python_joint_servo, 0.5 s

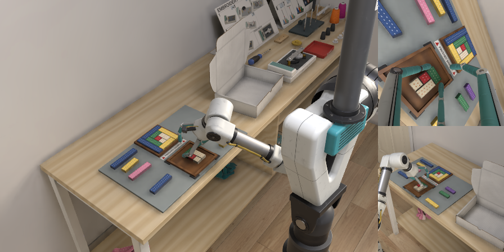R joints 14 4 -36 113 -7 -90 89, 580 -38 46, 56 7 -83, 52 -81 28, 59, tips 0 -37 200, 29 17 199, -32 19 200. Torso joints 352. Base. Camera -324 711 1094, 59 -50 -63, -68 -73 -6
arm.servo_j([0.239, 0.064, -0.626, 1.979, -0.121, -1.578, 1.546])
arm.gripper.move(0.059)
arm.move_thumb(0.000, -0.037, 0.200)
arm.move_index(0.029, 0.017, 0.199)
arm.move_middle(-0.032, 0.019, 0.200)
torso.move(0.352)
base.move(0.000, 0.000, 0.000)

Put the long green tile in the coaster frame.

arm.servo_j([0.293, 0.164, -0.481, 2.033, 0.047, -1.606, 1.437])
arm.gripper.move(0.097)
arm.move_thumb(0.000, -0.054, 0.199)
arm.move_index(0.047, 0.027, 0.199)
arm.move_middle(-0.047, 0.027, 0.199)
